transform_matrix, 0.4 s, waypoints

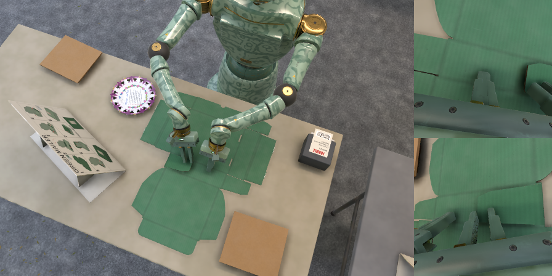R 768 -63 774, 54 38 -75, 21 -92 -32, 19. L 768 34 758, 50 -2 -86, -1 -100 2, 0. Base. Camera 1225 174 2140, -39 -13 -91, -36 93 1
right matrix: 0.815 0.209 0.540 0.768 -0.016 -0.924 0.381 -0.063 0.579 -0.319 -0.750 0.774; gripper: 0.019
left matrix: 0.865 -0.005 0.502 0.768 0.004 -1.000 -0.017 0.034 0.502 0.016 -0.865 0.758; gripper: 0.000
base: 0.000 0.000 0.000

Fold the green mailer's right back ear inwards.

right matrix: 0.817 0.207 0.539 0.770 -0.015 -0.925 0.379 -0.066 0.577 -0.317 -0.752 0.781; gripper: 0.020
left matrix: 0.872 -0.007 0.490 0.767 0.003 -1.000 -0.019 0.031 0.490 0.018 -0.872 0.766
